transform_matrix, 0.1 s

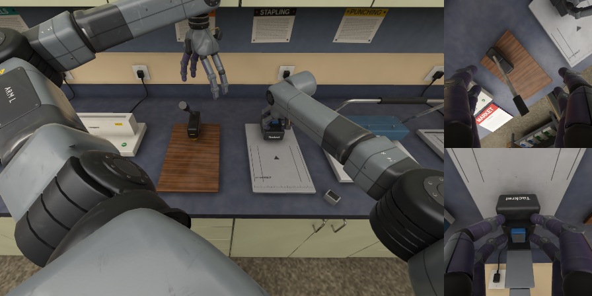R 732 349 1013, 31 31 -90, -71 71 0, 48, tips 22 -33 176, 22 34 176, -22 32 176, -22 -33 176. L 498 548 1212, 0 0 -100, 0 -100 0, 151, tips 22 88 176, 22 -88 176, -22 -88 176, -22 88 176. Camera 106 57 1547, 48 48 -74, 71 -70 0
right matrix: -0.636 -0.708 0.307 0.732 -0.637 0.707 0.309 0.349 -0.436 0.001 -0.900 1.013; gripper: 0.048; thumb: 0.022 -0.033 0.176; index: 0.022 0.034 0.176; middle: -0.022 0.032 0.176; ring: -0.022 -0.033 0.176
left matrix: 1.000 0.000 0.000 0.498 0.000 -1.000 0.000 0.548 0.000 0.000 -1.000 1.212; gripper: 0.151; thumb: 0.022 0.088 0.176; index: 0.022 -0.088 0.176; middle: -0.022 -0.088 0.176; ring: -0.022 0.088 0.176

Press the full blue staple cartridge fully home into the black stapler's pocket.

right matrix: -0.636 -0.707 0.308 0.733 -0.636 0.707 0.309 0.348 -0.437 0.000 -0.900 1.017; gripper: 0.049; index: 0.022 0.034 0.177; middle: -0.022 0.032 0.175
